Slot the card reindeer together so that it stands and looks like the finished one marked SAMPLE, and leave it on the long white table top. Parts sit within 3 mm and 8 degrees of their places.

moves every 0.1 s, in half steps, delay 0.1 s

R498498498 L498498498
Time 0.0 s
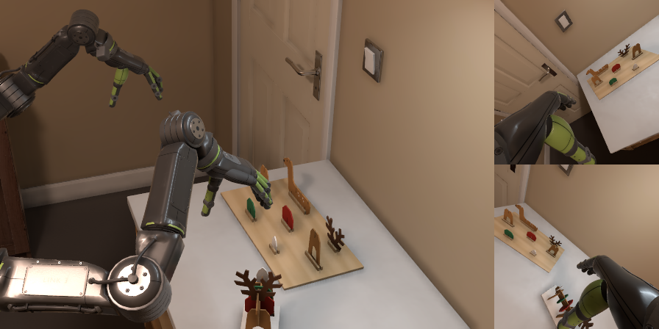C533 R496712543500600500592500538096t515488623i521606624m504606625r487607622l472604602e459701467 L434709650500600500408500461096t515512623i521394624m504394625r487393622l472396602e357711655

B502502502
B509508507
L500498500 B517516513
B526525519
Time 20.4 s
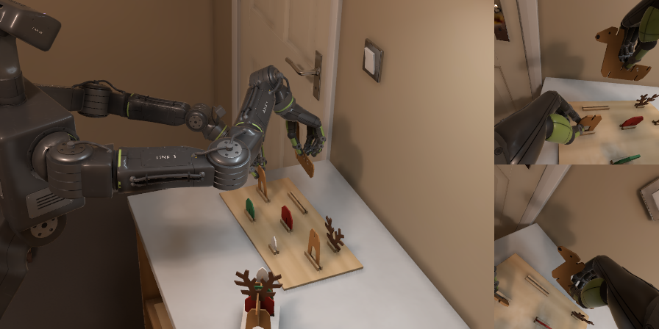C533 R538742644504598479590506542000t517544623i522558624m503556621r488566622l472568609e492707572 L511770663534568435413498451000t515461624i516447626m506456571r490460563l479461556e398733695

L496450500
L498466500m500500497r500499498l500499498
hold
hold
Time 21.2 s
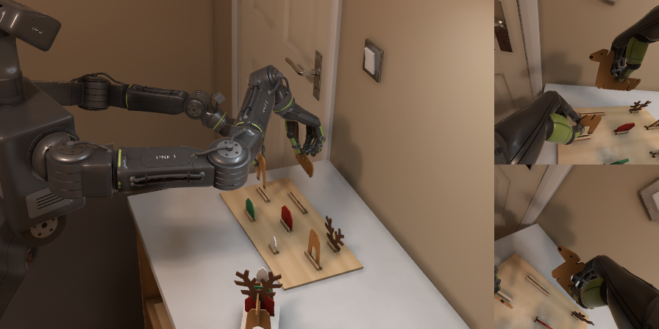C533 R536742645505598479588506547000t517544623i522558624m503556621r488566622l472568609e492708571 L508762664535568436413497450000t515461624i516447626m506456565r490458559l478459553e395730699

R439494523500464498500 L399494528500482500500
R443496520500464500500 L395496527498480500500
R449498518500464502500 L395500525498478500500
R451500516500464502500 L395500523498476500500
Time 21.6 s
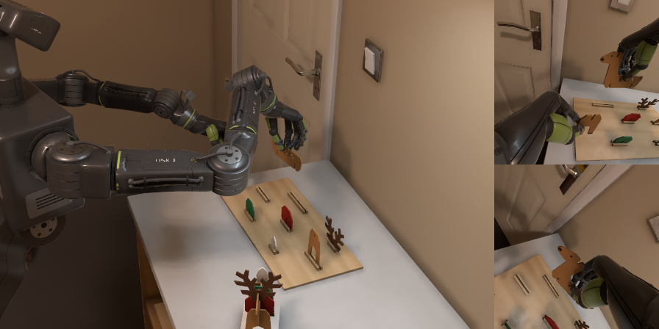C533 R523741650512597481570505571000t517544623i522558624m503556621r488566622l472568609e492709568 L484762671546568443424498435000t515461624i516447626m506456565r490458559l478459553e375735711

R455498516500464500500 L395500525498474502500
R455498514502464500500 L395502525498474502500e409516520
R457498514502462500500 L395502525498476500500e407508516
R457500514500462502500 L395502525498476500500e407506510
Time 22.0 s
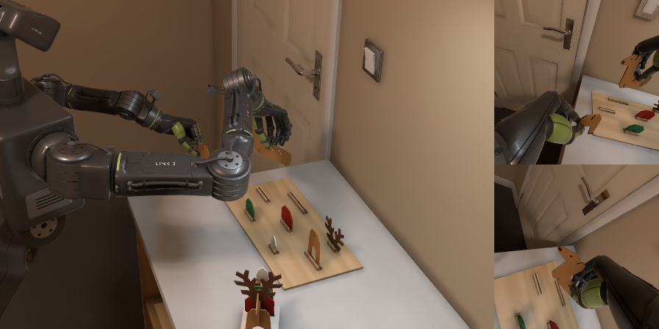C533 R514741654517597486548504588000t517544623i522558624m503556621r488566622l472568609e492711565 L462762677557567452437497422000t515461624i516447626m506456565r490458559l478459553e354739715

R459500514500464502500 L397504526498476502500e408500506
R461500514500464500500 L399508526500478502500e406494504
R463498512500464500500 L407512522500482500500e410486500
R462500510500464500500 L419514518500486500500
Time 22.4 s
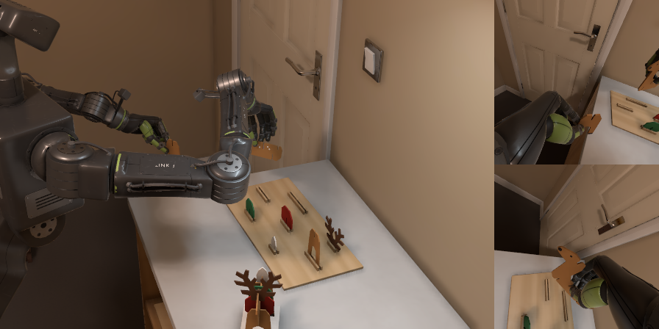C533 R506742657521597490522505597000t517544623i522558624m503556621r488566622l472568609e492712564 L442764682563567461450496413000t515461624i516447626m506456565r490458559l478459553e334738715

R462500510502464500500 L451510512
R463500512502464502500 L484504503
R463502512500464502500
R463502512500462500500
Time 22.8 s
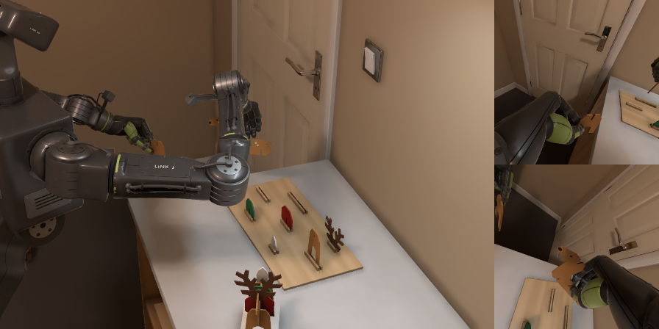C533 R499742660522597496498505600000t517544623i522558624m503556621r488566622l472568609e492713565 L438765683564567462452496412000t515461624i516447626m506456565r490458559l478459553e328737715

R464500510500462500500e500500508 L498498498
R462500510500464500500e500498510
R461500512500464500500
R459500512502464502500
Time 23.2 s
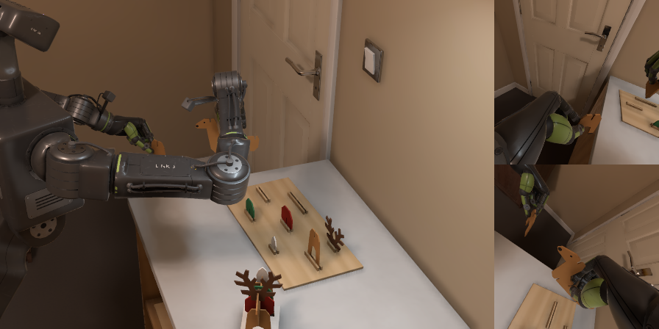C533 R491743663523597502471505595000t517544623i522558624m503556621r488566622l472568609e492713567 L438765683564567462452496413000t515461624i516447626m506456565r490458559l478459553e328737715

R461502512500464502500
R461502512500462500500
R459502512500462500500
R457504512500464500500
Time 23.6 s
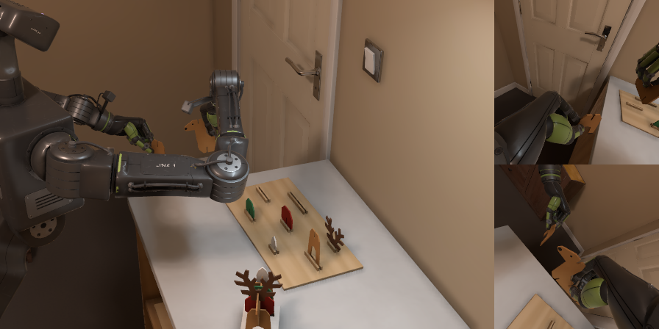C533 R483744666521597508445505584000t517544623i522558624m503556621r488566622l472568609e491715571 L438765683564567462452496413000t515461624i516447626m506456565r490458559l478459553e328737715

R457506514500464500500
R457506514500464502500
R453506516500464502500
R451510516502464500500
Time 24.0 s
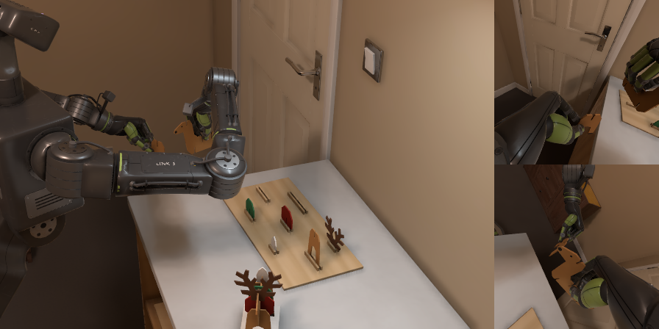C533 R473746670518597514425505566000t517544623i522558624m503556621r488566622l472568609e490717578 L438765683564567462452496413000t515461624i516447626m506456565r490458559l478459553e328737715

R451518516502464500500
R457524512500468500500
R474518507500482500500
R492504502500494500500
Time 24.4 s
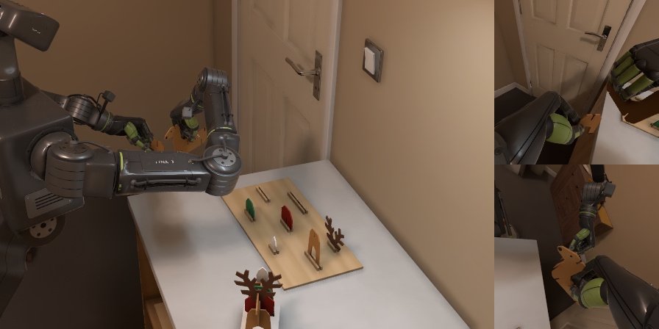C533 R464750673515597518412505548000t517544623i522558624m503556621r488566622l472568609e487720584 L437765683564567462452496413000t515461624i516447626m506456565r490458559l478459553e328737715

hold
hold
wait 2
L500500498
L502500498
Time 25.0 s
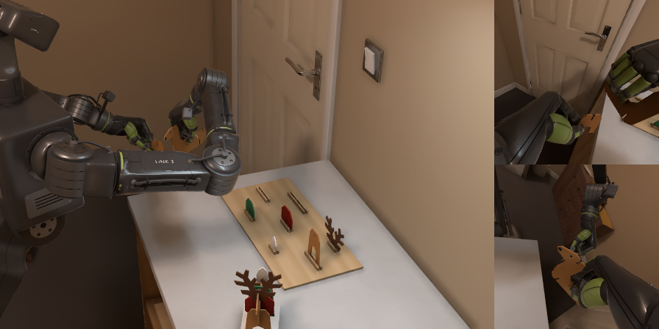C533 R464750673515597518412505548000t517544623i522558624m503556621r488566622l472568609e487720585 L438765683564567462452496413000t515461624i516447626m506456565r490458559l478459553e328737715

hold
hold
hold
B500500498
B500500490
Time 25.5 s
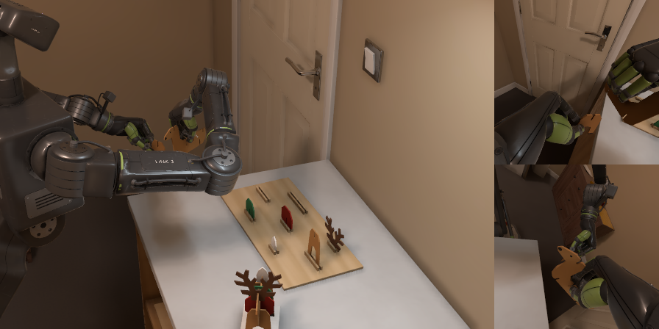C533 R465750673515597518412505548000t517544623i522558624m503556621r488566622l472568609e487720584 L438765683563567462452496413000t515461624i516447626m506456565r490458559l478459553e328737715

B499500480
B498500469
B498501459
B498501449
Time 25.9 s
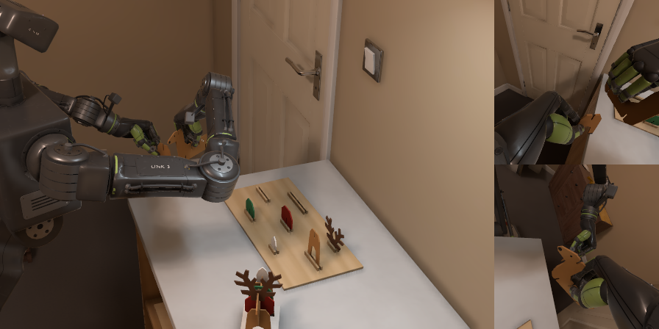C533 R472750662517597516418505557000t517544623i522558624m503556621r488566622l472568609e485720574 L446765675559567455442496418000t515461624i516447626m506456565r490458559l478459553e338737718

B498501442
B497501435
B497501429
R498498496 B497501425
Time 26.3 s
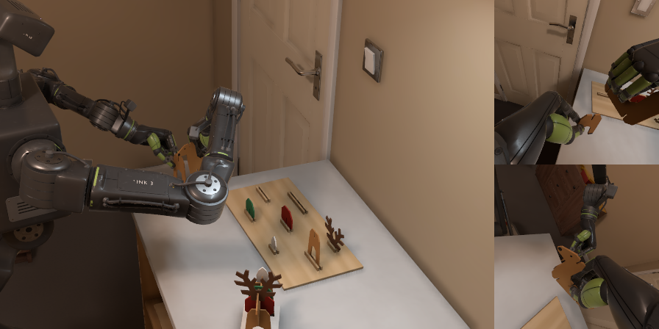C533 R481750644519597513429505570000t517544623i522558624m503556621r488566622l472568609e478720552 L458766661550567446429496429000t515461624i516447626m506456565r490458559l478459553e361737722

B497501421
B496501420
B496501420
B497501422
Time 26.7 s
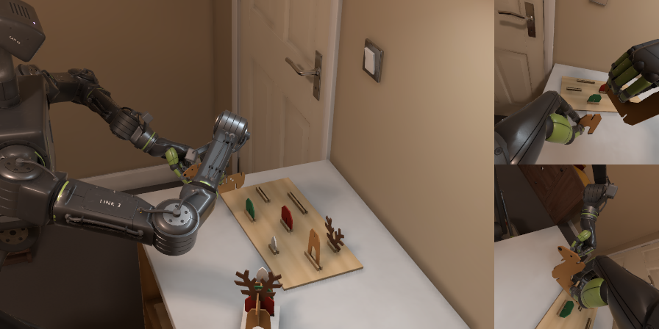C533 R487750616522597508448505585000t517544623i522558624m503556621r488566622l472568609e463720527 L469765638536567435414496448000t515461624i516447626m506456565r490458559l478459553e390737720

B497501425
B497501430
B497501436
B498500444
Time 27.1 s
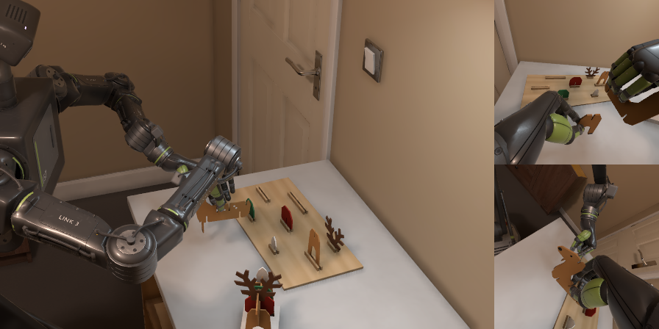C533 R487750587523597503469505595000t517544623i522558624m503556621r488566622l472568609e445720509 L475765613520567429405496470000t515461624i516447626m506456565r490458559l478459553e415737713

B498500451
B498501460
B499501471
B500500481
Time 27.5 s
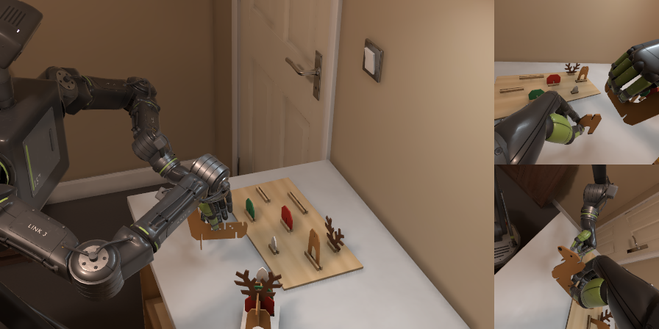C533 R485750575523597500479505598000t517544623i522558624m503556621r488566622l472568609e433720500 L476765602513567427402496480000t515461624i516447626m506456565r490458559l478459553e428737706

hold
hold
hold
hold
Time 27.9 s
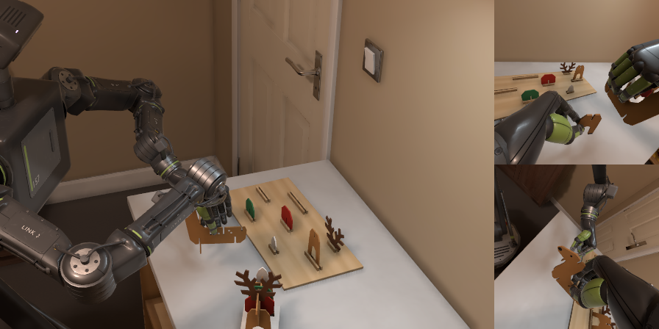C533 R485750574523597500480505598000t517544623i522558624m503556621r488566622l472568609e432720499 L476765600511567427402496481000t515461624i516447626m506456565r490458559l478459553e430737705

L499506482
L500516462
L500532446502498500500
L503542440
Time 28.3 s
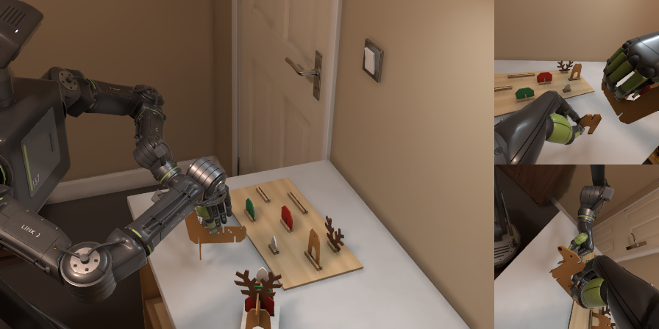C533 R485750574523597500480505598000t517544623i522558624m503556621r488566622l472568609e432720499 L476770594512568427402496480000t515461624i516447626m506456565r490458559l478459553e433743698

L503530436
L501510442e525528441
L500500456e522516455
L499496470e515510471
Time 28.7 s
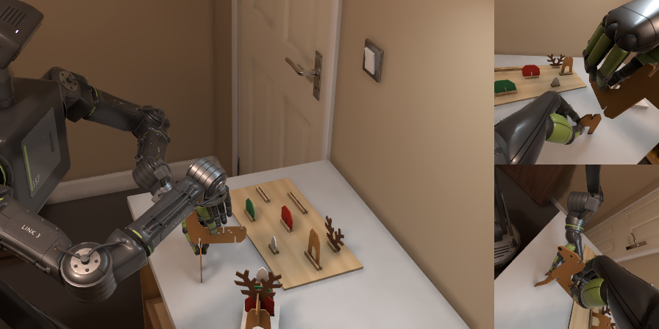C533 R485750574523597500480505598000t517544623i522558624m503556621r488566622l472568609e432720499 L477774582512568427402496480000t515461624i516447626m506456565r490458559l478459553e437750686

L499498486
hold
hold
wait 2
R498506498
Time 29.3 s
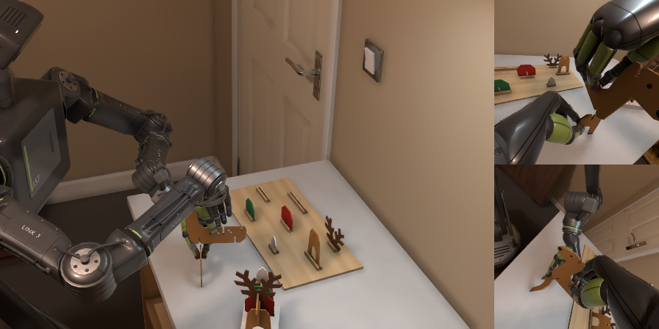C533 R485750574523597500480505598000t517544623i522558624m503556621r488566622l472568609e432720499 L477774580512568427402496480000t515461624i516447626m506456565r490458559l478459553e438751685

R500514498 L498500500498500500500
R500514498 L498502500
R500510500 L498502500
R498504500
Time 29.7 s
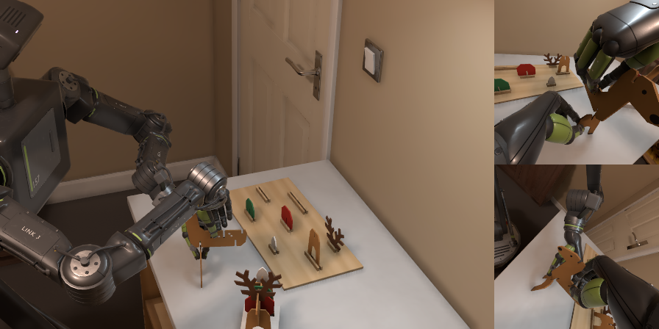C533 R486753573523597500480505598000t517544623i522558624m503556621r488566622l472568609e431722499 L477774580512567427402496480000t515461624i516447626m506456565r490458559l478459553e438751685

hold
hold
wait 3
R498500500500500498500
R498504500
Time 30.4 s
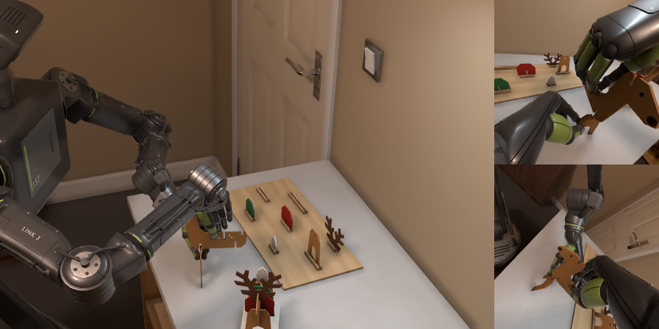C533 R486753573524597500480505598000t517544623i522558624m503556621r488566622l472568609e431722499 L477775580512567427402496480000t515461624i516447626m506456565r490458559l478459553e438752685

R498508498
R498508498
R498510500
R496510500
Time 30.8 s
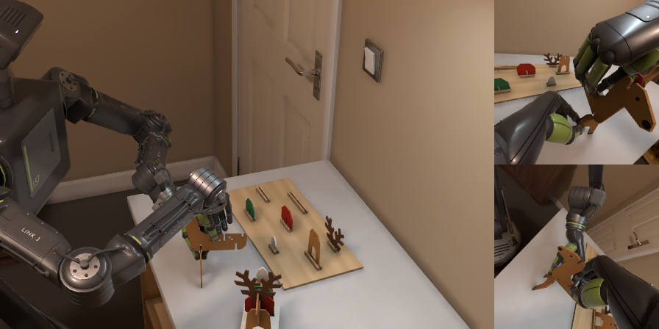C533 R486755573524597500480505598000t517544623i522558624m503556621r488566622l472568609e431723499 L477774580512567427402496480000t515461624i516447626m506456565r490458559l478459553e438752685

R496510500
R498508500
R498510500
R498510500
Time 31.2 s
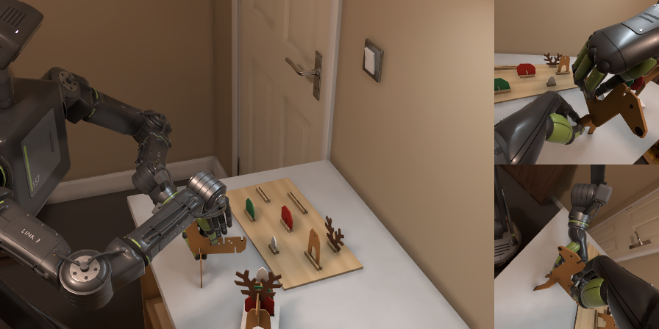C533 R486758573524597500480505598000t517544623i522558624m503556621r488566622l472568609e430725499 L477774580512567427402496480000t515461624i516447626m506456565r490458559l478459553e438752685

R498510500
R498508500
R498510500
R498510500
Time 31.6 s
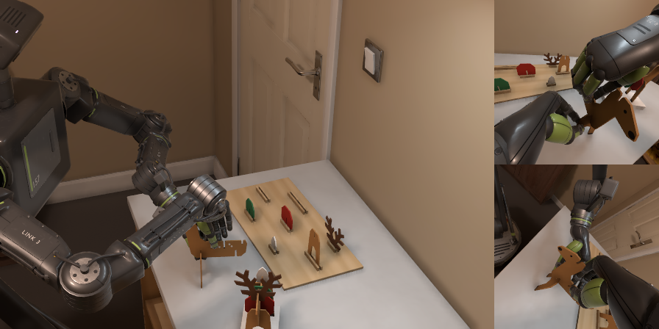C533 R486760573524597500480505598000t517544623i522558624m503556621r488566622l472568609e430726499 L477774580512567427402496480000t515461624i516447626m506456565r490458559l478459553e438752685

R498510500
R498508500
R498504500
R498500500
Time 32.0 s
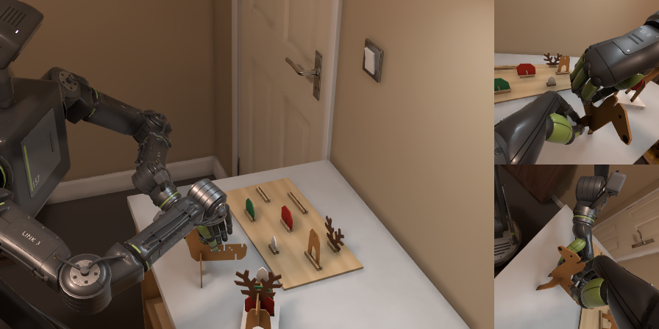C533 R486763573524597500480505598000t517544623i522558624m503556621r488566622l472568609e430727499 L477774580512567427402496480000t515461624i516447626m506456565r490458559l478459553e438752685

hold
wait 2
Lt500495499i501505499
Lt500499500i500501500
Lt500502500i500499500
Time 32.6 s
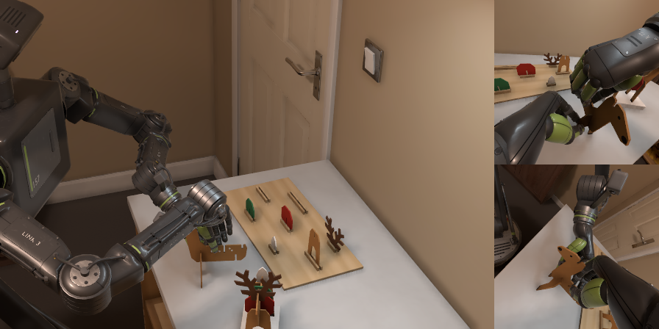C533 R486763573524597500480505598000t517544623i522558624m503556621r488566622l472568609e430727499 L477774580512567427402496480000t515461625i516446626m506456565r490458559l478459553e438751685

Lt500504500i499497500
Lt500506499i499491500m500500501r500500501l500500501
Lt500511499i498483498m500500505r500502503l500501503
Lt500508500i499487499m500500506r501502503l500501504
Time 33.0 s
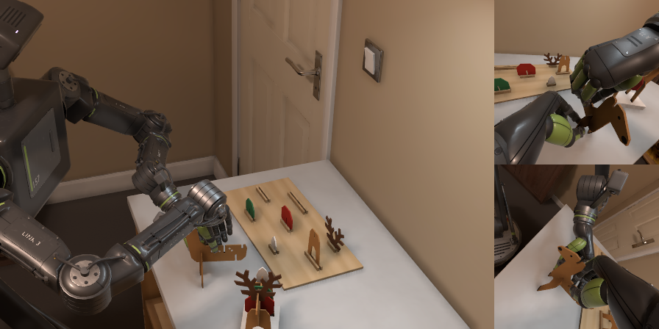C533 R486763573524597500480505598000t517544623i522558624m503556621r488566622l472568609e430727499 L477774580512567427402496480005t515468624i516440626m507456567r490459560l478459554e438751685

Lt500504500i499494499m500500502r501502503l500500503
Lm500500502r500500502l500500502
Li500502500m500500502r500500502l500500502
Lr500500502
Lm500500502r500500502
Lm500500502r500499502l501501502
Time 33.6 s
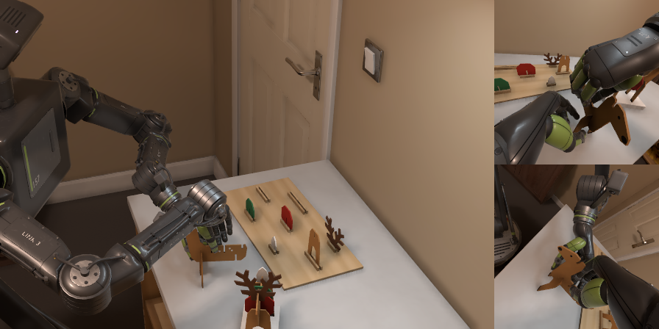C533 R486763573524597500480505598000t517544623i522558624m503556621r488566622l472568609e430727499 L477774580512567427402496480012t515472624i515434625m507456572r490461565l478460558e438752685

L498492506
L495474528m499500502l501501501
L500456548
L526454553500496498500m500500501
R494498500500500496500 L554462548500492498500e505456534
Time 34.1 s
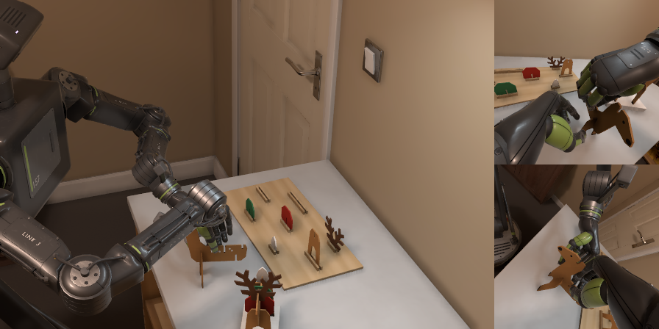C533 R486763573524597500480505598000t517544623i522558624m503556621r488566622l472568609e430727499 L479767588513567427402496479012t515472624i515434625m506457574r490460566l479461560e436746692

R484496497501500484500 L576474539500490500500
R474494497501500474500 L587482530500488500500
R466492497503500468500 L591486526500486498500
R462492496503500466500 L591490524500484498500
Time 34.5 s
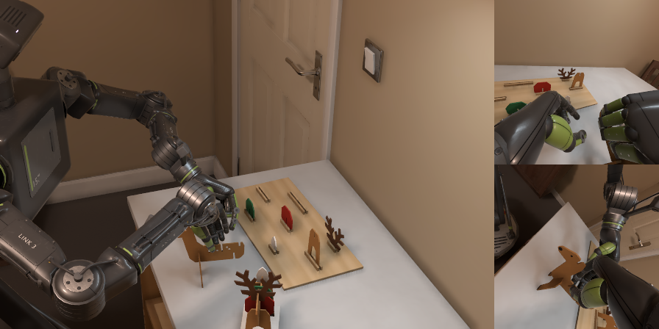C533 R483762573537593501481507598000t517544623i522558624m503556621r488566622l472568609e424729492 L495764595519567428404497472012t515472624i515435625m507457574r490460566l479461560e439740694

R462496496501500466500 L591492522500484498500e523488479
R464500498501500466500 L591494518500484498500e527488475
R464502498501500466500 L595494516500484498500
R466504499501500468500 L593500514500484500500
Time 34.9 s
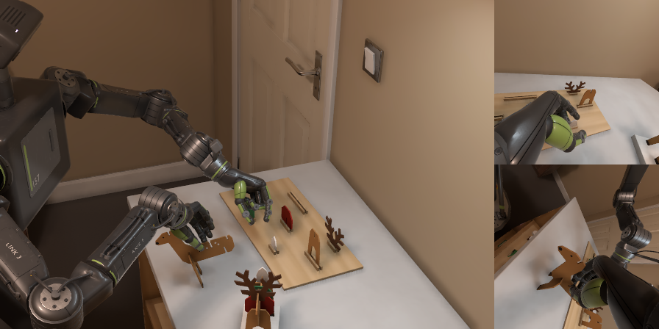C533 R475761573562579502484510598000t517544623i522558624m503556621r488566622l472568609e415732485 L519762601529567431409497459012t515472624i515435625m507457574r490460566l479461560e444738690

R468504499501500470500 L592502510500486498500
R472506499501500474500 L580508504500488498500
R484502499501500484500 L556512492
L531514485502496498500e515500469
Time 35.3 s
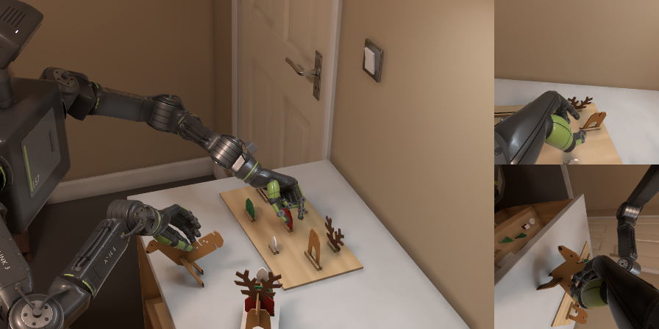C533 R470762572575567502486512598000t517544623i522558624m503556621r488566622l472568609e408737481 L535764602534566433412497453012t515472624i515435625m507457574r490460566l479461560e449739681

L512510491
hold
hold
hold
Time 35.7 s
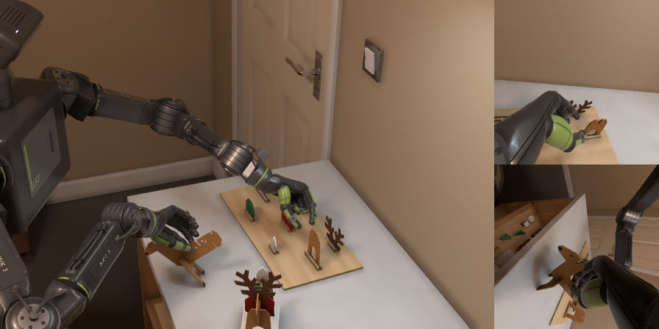C533 R470762572575566503486512598000t517544623i522558624m503556621r488566622l472568609e408737481 L538766601535567434413498452012t515472624i515435625m507457574r490460566l479461560e450738679

R498498500
L498502496
L505512486498500502500
L509522476
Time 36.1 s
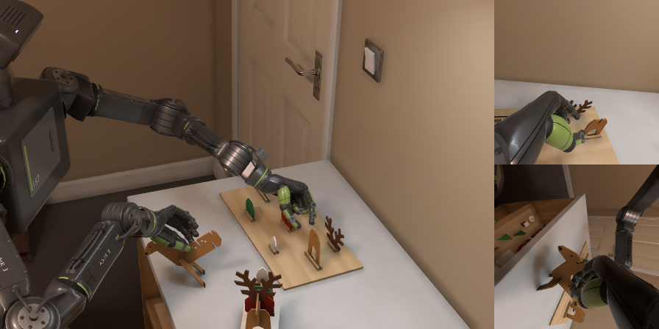C533 R470762572575566502486512598000t517544623i522558624m503556621r488566622l472568609e408737481 L539767599535566434413498452012t515472624i515435625m507457574r490460566l479461560e451739677

L509524474
L507520476
L505512484
L502508492
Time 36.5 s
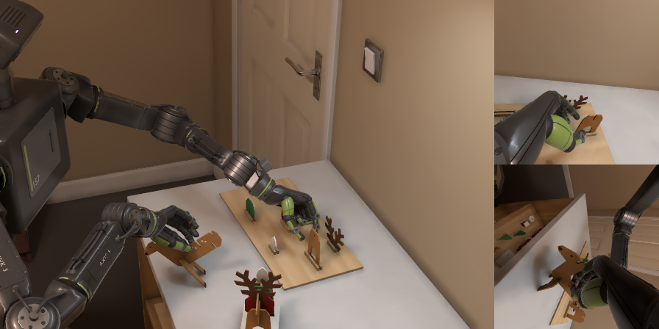C533 R470762572575566502486512598000t517544623i522558624m503556621r488566622l472568609e408737481 L541771595535566434413497452012t515472624i515435625m507457574r490460566l479461560e452741672

hold
hold
L498498500
hold
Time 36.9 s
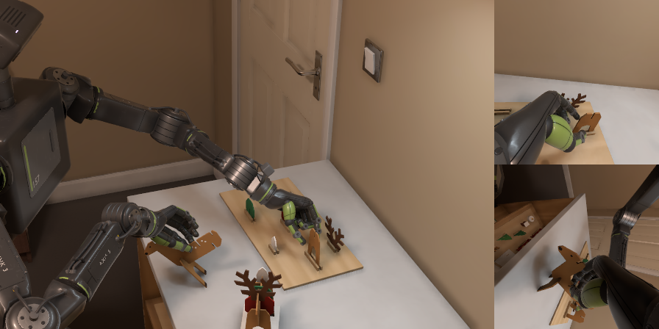C533 R470762572575566502486512598000t517544623i522558624m503556621r488566622l472568609e408737481 L541772594535566434413497452012t515472624i515435625m507457574r490460566l479461560e452742671

Lt500496500i500504500
hold
Lt500496500i500504500
Lt500497500i500504500
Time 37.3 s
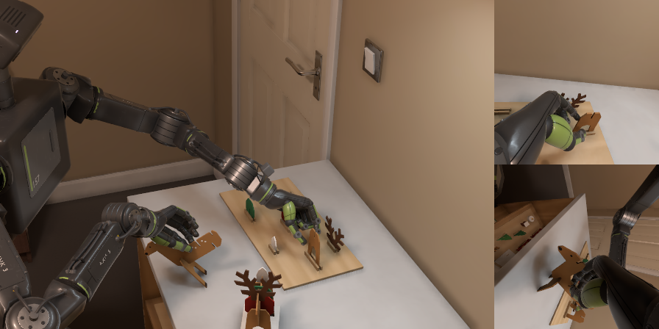C533 R470762572575566502486512598000t517544623i522558624m503556621r488566622l472568609e408737481 L541772594535566434413497452007t515469624i515438625m507457574r490460566l479461560e452742671

Lt500497500i501504500
Lt500497500i501505500
Lt500497500i501505500
Lt500497500i500505500
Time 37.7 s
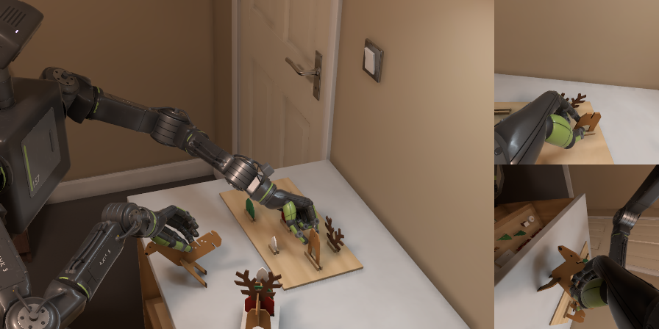C533 R470762572575566502486512598000t517544623i522558624m503556621r488566622l472568609e408737481 L541772594535566434413497452001t515465624i516443625m507457574r490460566l479461560e452742671

Lt500496500i500505500
Lt499500500i500503500
L498488500t500495499i501506498m500500498r500500499l500500499
L496464500500500498500t501494498i501506497m500500497r500500497l500500497
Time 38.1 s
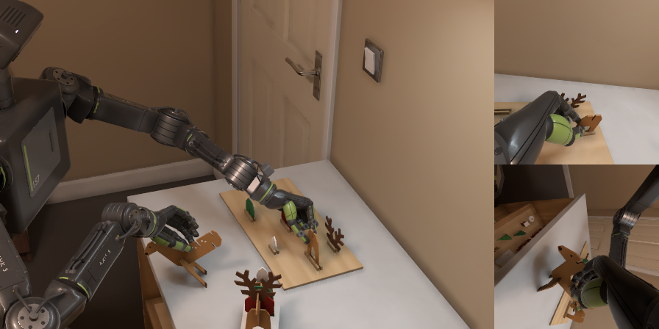C533 R470762572575566502486512598000t517544623i522558624m503556621r488566622l472568609e408737481 L541772594535566434413497452000t515463624i516448626m506457574r490460566l479461560e452741671

L486442501502504494500t501492498i501506498m500500497
L454436502505510484500m500500497r500500497l501500497e492486540
L424446501505514476500t501494498m500500497r500500497e478498553
L408468500505516472500m500500497l500500498e466514555
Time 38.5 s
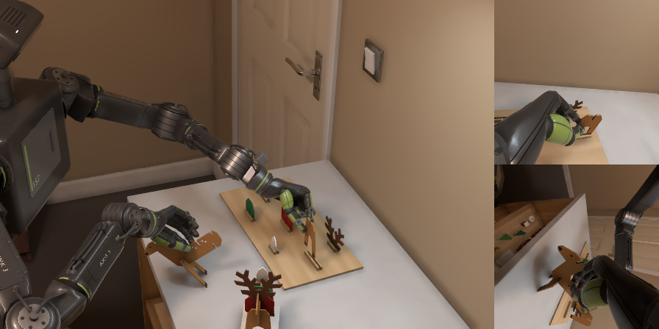C533 R470762572575566503486512598000t517544623i522558624m503556621r488566622l472568609e408737481 L535761594537565434411506456000t515461624i516447626m507456570r491460562l479461556e450739679

L404488500505518468500m500500497r500499497l500500498e458526550
Re502494498 L404506498505518468500e452532546
L406514496505518468500m500499498l500499499e450532538
L408522494505518468500m500499498r499499499l500499499e446534534
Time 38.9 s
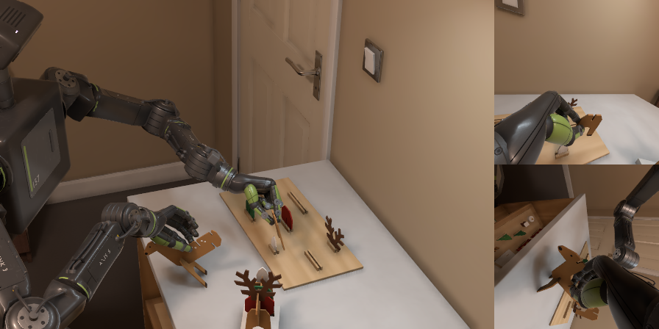C533 R470762572575566502486512598000t517544623i522558624m503556621r488566622l472568609e408736481 L515759594543559432410528468000t515462624i516448626m507456567r491459559l479461554e440745689

L408532492505518468500e443540528
L410546488505518470500e441546517
L423554479505516474500e448548502
L452550460503510482500e471546475
